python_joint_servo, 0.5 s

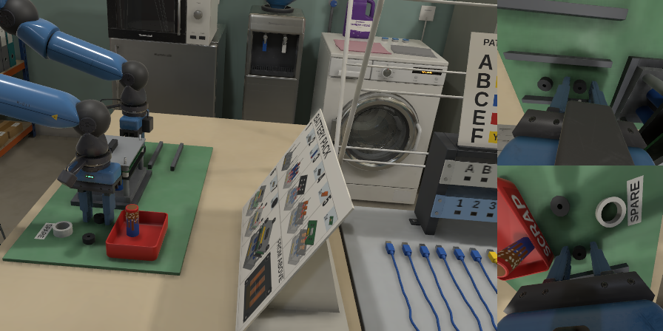R joints -9 20 55 0 -74 -75, 533 -145 824, 1 0 -100, -99 10 -1, 38. L joints -6 20 55 0 -75 0, 533 171 823, 0 0 -100, -9 -100 0, 38. Torso joints 830. Base. Camera 863 -1061 1414, -2 90 -43, 100 5 7
right.servo_j([-0.154, 0.352, 0.952, 0.002, -1.295, -1.317])
right.gripper.move(0.038)
left.servo_j([-0.101, 0.350, 0.953, -0.004, -1.305, 0.009])
left.gripper.move(0.038)
torso.move(0.830)
base.move(0.000, 0.000, 0.000)

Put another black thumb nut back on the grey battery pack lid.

right.servo_j([-0.154, 0.353, 0.949, 0.002, -1.294, -1.317])
right.gripper.move(0.000)
left.servo_j([-0.101, 0.351, 0.950, -0.004, -1.303, 0.008])
left.gripper.move(0.000)
